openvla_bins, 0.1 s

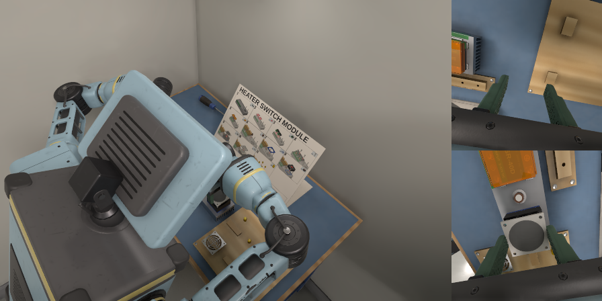R -23 152 1025, -4 64 77, 79 -46 42, 59. L -223 -64 1151, -3 65 76, -62 -61 49, 55. Base. Camera 973, 4 -64 -76

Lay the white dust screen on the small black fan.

128 129 129 128 128 128 113 128 128 128 128 128 128 128 128 128 128
